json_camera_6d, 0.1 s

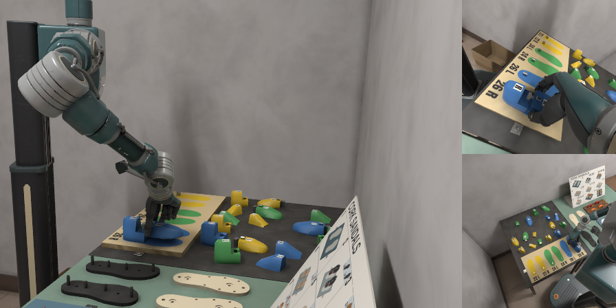R -210 197 1226, -25 94 25, 21 -20 96, 48, tips 16 14 124, 24 75 125, 6 80 125, -10 43 56, -22 42 51. Base. Camera 511, 4 -98 -21
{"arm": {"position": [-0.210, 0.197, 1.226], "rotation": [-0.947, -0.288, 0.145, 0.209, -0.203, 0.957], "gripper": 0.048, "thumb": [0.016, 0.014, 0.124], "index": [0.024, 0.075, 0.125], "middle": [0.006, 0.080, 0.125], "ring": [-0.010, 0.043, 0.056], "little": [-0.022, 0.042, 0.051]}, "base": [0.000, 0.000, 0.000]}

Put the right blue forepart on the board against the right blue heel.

{"arm": {"position": [-0.210, 0.202, 1.227], "rotation": [-0.947, -0.287, 0.145, 0.208, -0.203, 0.957], "gripper": 0.033, "thumb": [0.018, 0.044, 0.117], "index": [0.023, 0.061, 0.122], "middle": [0.006, 0.065, 0.121], "ring": [-0.011, 0.042, 0.056], "little": [-0.021, 0.042, 0.051]}, "base": [0.000, 0.000, 0.000]}
